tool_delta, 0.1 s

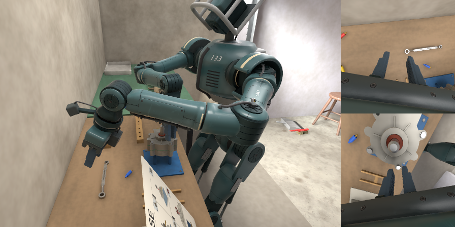R 8 440 699, 1 100 0, 72 -1 69, 17. L -206 378 487, -41 91 8, 18 -1 98, 38. Base. Camera 598, 1 44 90, 100 -2 0

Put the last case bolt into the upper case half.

R500499497500500500500 L500500500 B500500500
